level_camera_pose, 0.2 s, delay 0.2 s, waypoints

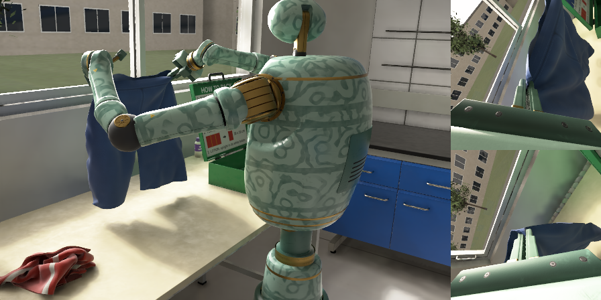R -205 185 1718, -72 48 51, 67 68 31, 3. L -398 181 1443, -20 35 92, 50 84 -21, 4. Base. Camera 684, 1 27 96, 100 -3 0
R449546680428548551567568531003 L401545611480535592550584479004 B500500500

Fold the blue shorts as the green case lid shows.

R456552675428548551567568531006 L408551606480536591550584478003
